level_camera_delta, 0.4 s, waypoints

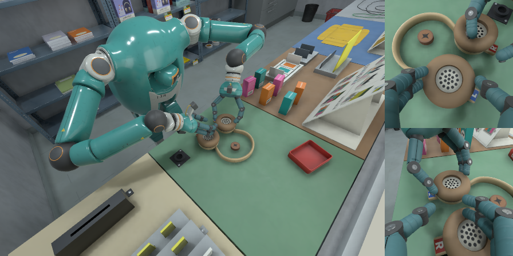R 17 506 479, 72 56 42, 52 -4 -85, 40, tips 0 -29 146, 12 28 146, -12 28 146. L 94 521 520, -18 81 -56, -95 1 32, 73, tips 0 48 145, 12 -39 146, -12 -45 146. Base. Camera 578, -7 74 67, 100 10 0

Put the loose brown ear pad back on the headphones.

R499510500503500505504t500500500i500500500m500507503 L500503499500499501500t500501500i500499500m500499500 B500500500
